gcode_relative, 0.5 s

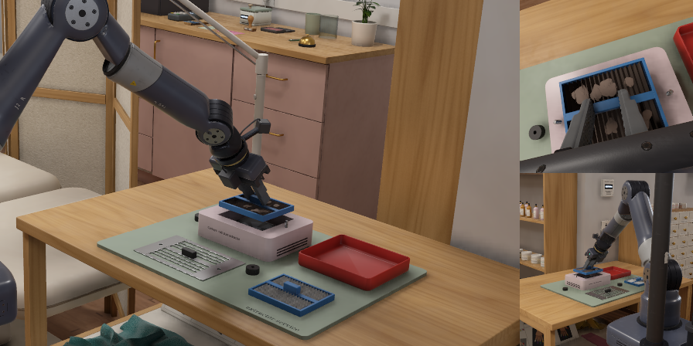R 677 -125 107, 61 7 -79, 13 -99 1, 31. Camera -476 -1352 688, 65 69 -30, 74 -67 6

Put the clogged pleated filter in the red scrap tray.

G91 G1 X25.3 Y-80.7 Z23.8 A0.3 B-0.4 C0.0 S26.3
